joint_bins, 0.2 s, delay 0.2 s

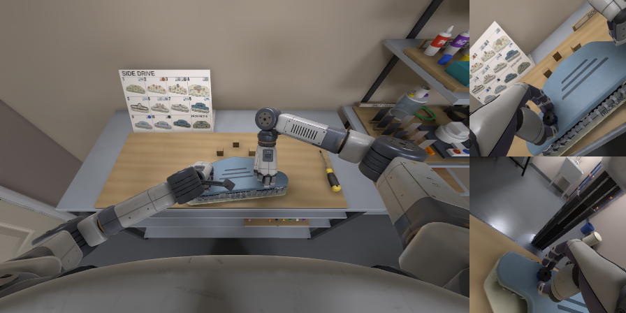R joints 64 28 -81 86 99 -103 -118, 432 -120 107, 0 0 -100, -100 4 0, 31, tips 15 24 125, 23 69 125, 6 69 126, -10 40 66, -21 39 60. L joints 24 35 -58 131 6 -93 62, 410 97 106, 0 0 -100, -100 5 0, 29, tips 15 -24 125, 24 -69 126, 6 -69 126, -10 -41 66, -22 -40 59. Torso joints 754. Base. Head 0 54. Camera 123 0 675, 58 0 -81, 0 -100 0

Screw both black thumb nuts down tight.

119 151 135 149 130 173 188 21 128 125 128 128 126 128 128 126 128 128 128 128 128 128 128 150 149 119 116 195 177 47 54 128 131 128 128 131 128 127 127 128 128 128 128 128 128 128 127 128 128 128 128 128
